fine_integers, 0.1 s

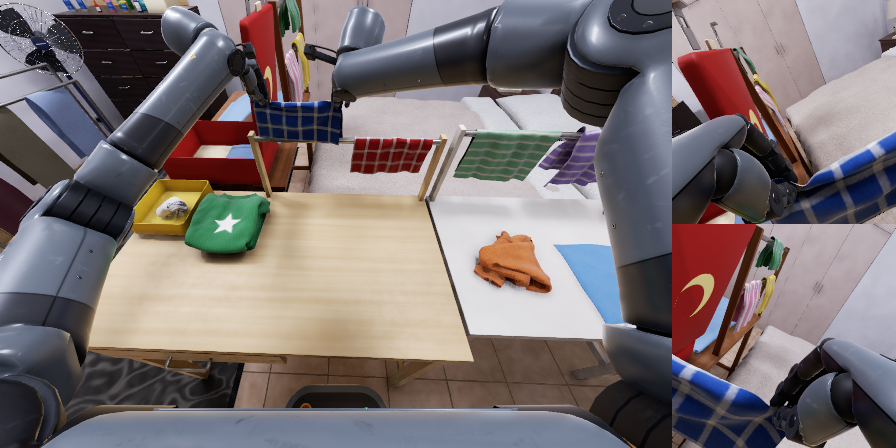R 778 -2 1137, 21 19 -96, 98 -9 20, 0, tips 16 43 122, 24 56 125, 6 57 124, -13 50 119. L 785 198 1139, 20 -21 -96, -98 0 -20, 0, tips 17 -43 121, 24 -55 124, 6 -55 123, -13 -55 119. Base. Head 0 50. Camera 128 0 1400, 64 0 -77, 0 -100 0
77770,-172,113704,22722,21122,4441,0,1557,4316,12173,2429,5601,12482,560,5673,12405,-1283,4964,11934,78523,19826,113889,21656,-22197,4602,0,1650,-4319,12145,2423,-5525,12429,560,-5481,12348,-1332,-5495,11926,0,0,0,-6,8724

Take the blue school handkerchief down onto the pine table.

76990,-233,114811,22726,21119,4425,0,2148,7077,10749,2228,3534,11557,560,4706,11988,-1291,4953,11932,77787,19864,115040,21667,-22202,4594,0,2109,-6931,10762,2221,-3651,11517,560,-4655,11932,-1332,-5404,11926,1,0,-4,-2,8723
